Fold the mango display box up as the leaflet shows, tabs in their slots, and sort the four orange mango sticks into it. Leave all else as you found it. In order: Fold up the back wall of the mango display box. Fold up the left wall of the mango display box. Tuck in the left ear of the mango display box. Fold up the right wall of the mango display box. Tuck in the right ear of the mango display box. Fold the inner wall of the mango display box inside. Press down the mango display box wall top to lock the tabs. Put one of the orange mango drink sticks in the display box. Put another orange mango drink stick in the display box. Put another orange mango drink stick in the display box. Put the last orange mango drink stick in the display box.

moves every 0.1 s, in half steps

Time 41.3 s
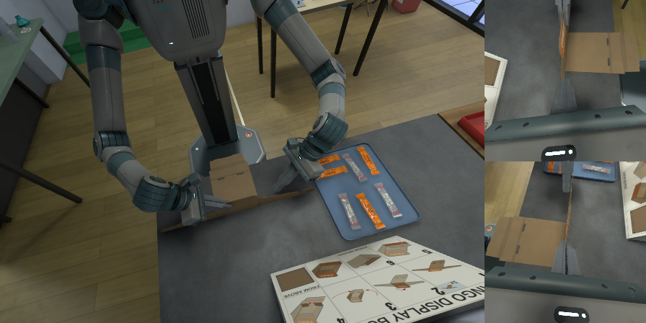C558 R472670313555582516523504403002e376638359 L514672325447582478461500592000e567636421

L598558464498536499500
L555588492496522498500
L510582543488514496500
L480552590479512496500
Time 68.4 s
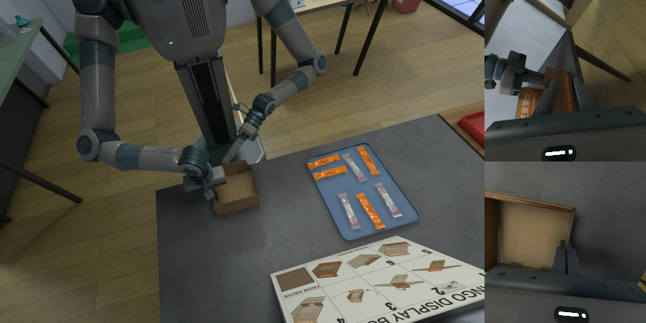C558 R455691329500600499403500475002e373628353 L465679358439545435484574566041e562656465

L512496448538490499504
L509504460556492503500
L507516472569492505497
L503526486580494506500
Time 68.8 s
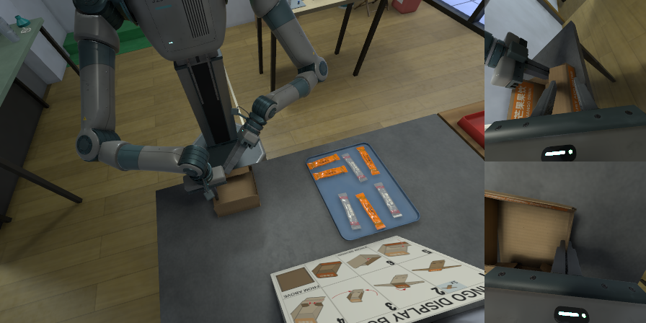C558 R455692329500600499403500475002e373628353 L466679351441559445480556581042e561655451

L501528494586494507493
L499526502592498508500
L498524508591498510496
L499528515582500510500
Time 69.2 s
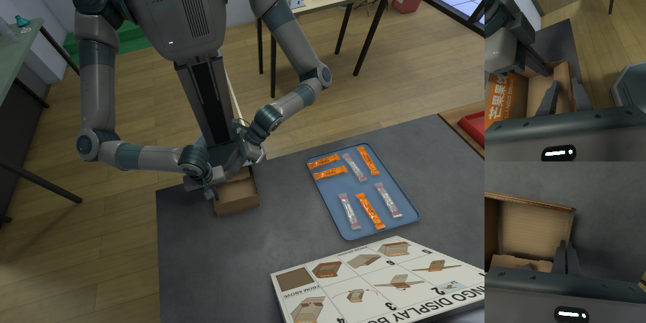C558 R455692329500600499403500475002e373628353 L467681349438574474476515596032e559649432

L498532517567500509495
L497524514546500507500
L496508512524500505494
L497502510506500501500
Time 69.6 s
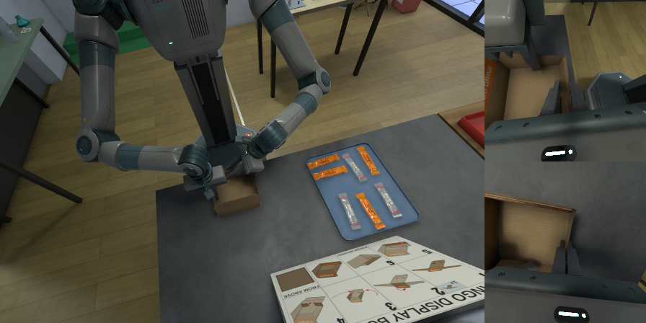C558 R455691329500600499403500475002e373628353 L467685351435576496476485596022e556648424

L496498507494500499492
L498498504482500496500
L500500500477500493493
L500500500480502495500
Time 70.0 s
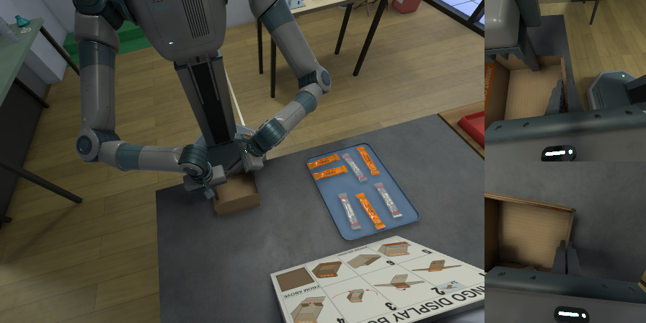C558 R455691329500600499403500474002e373628353 L466685351436576491476492597009e557648427

R497508505502500501510 L500502500
R497508505502500501507 L499506502
L499508502500500500497
L499510502
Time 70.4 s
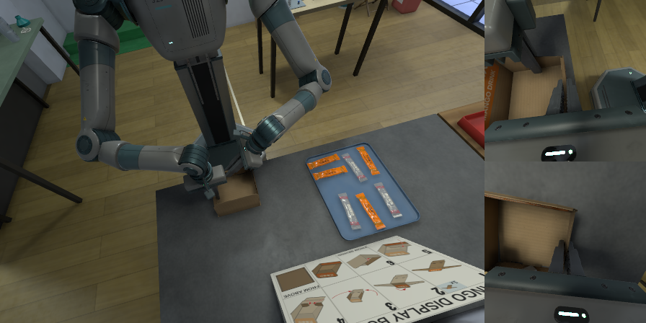C558 R455691329500600499403500474008e373628353 L466685351437577487477497597008e557648428

hold
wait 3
R502490510504500491500
R505472516507496481500
R509450531512486466500
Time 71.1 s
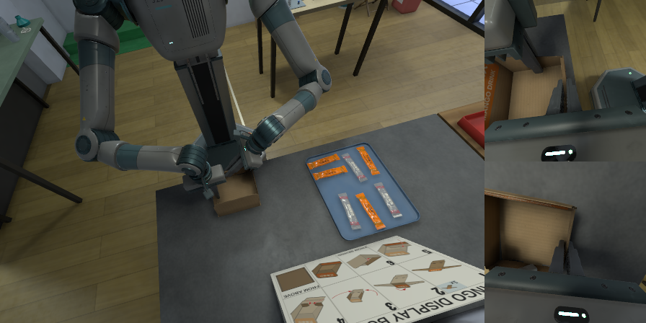C558 R455691330504600501404504474008e371629353 L466685351437576487477497597008e557648428

R511432546515476452506
R507432562519468445500
R505442572520468445523
R497464570519474458500 L497508501
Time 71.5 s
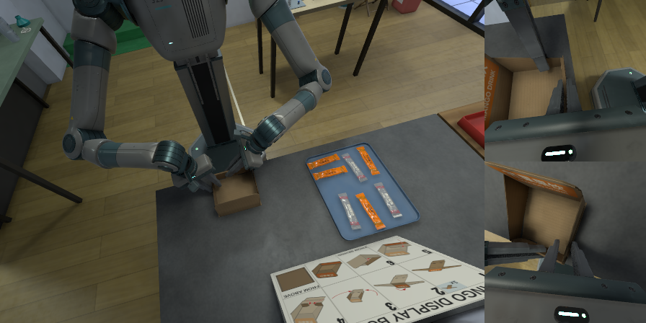C558 R456682338528595511412530462032e358629357 L467685351437576487476497597007e558648428

R488488559513482473510 L497504501501500498507
R490508542
R492522525
R497528514
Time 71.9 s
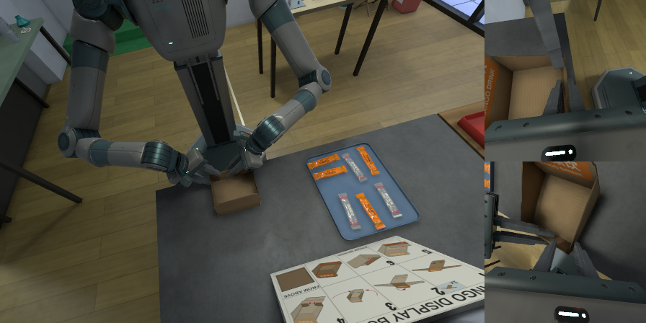C558 R455681345537591519420542458042e351632361 L467686351437577487476497597015e557649428

R499530506 L499498502
hold
R500522504 L499498502499500502493
hold
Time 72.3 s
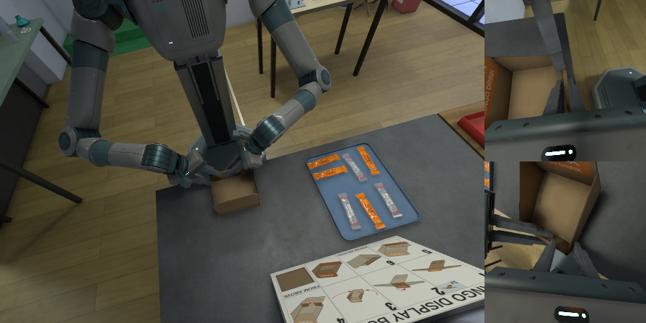C558 R455683345539590520420543458042e350633362 L466686351437577487476497597015e557648428

hold
L501500498500500500500
hold
L501500498500500500497
L501500498500500500504
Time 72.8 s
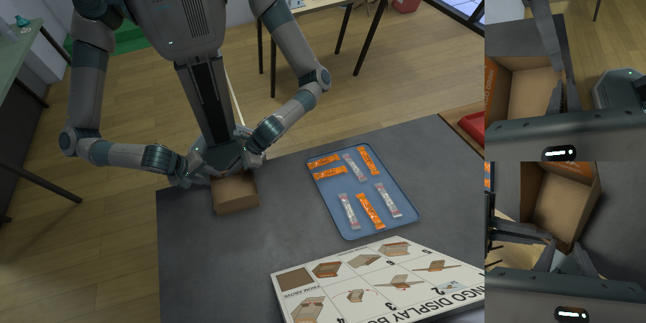C558 R455683345539590520421544458043e350633362 L466686351437577488477497597008e557649428

hold
hold
R499516506
hold
hold
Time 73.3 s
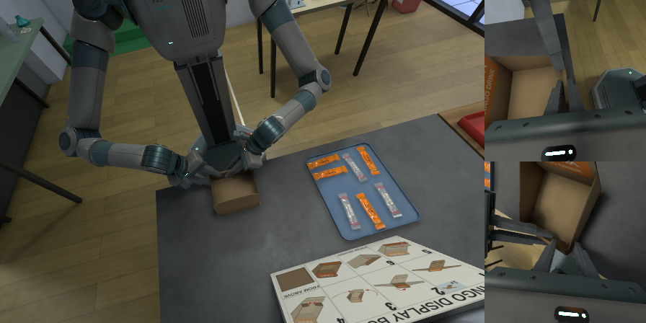C558 R455683345539590520421544458043e350633362 L466686351437577488477497597013e557649428

hold
hold
L501498503
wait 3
R499512506 L502494501500500500506
R499508506 L506484501501498498500
R499506506 L528454503499490493500
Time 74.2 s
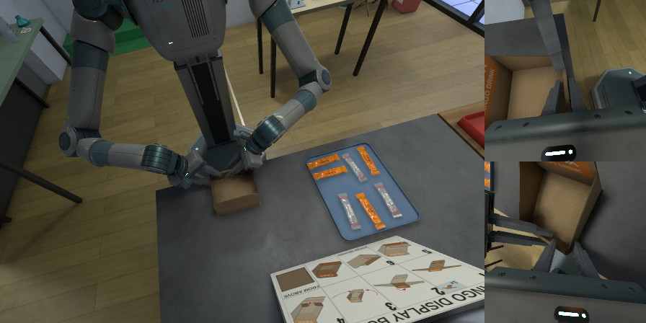C558 R455683345539590520421544458043e350633362 L467686351437577488477497597019e558648428

L556428503497480487500
L589430504498464486500
L614450503499448488500
L628472503502438492500
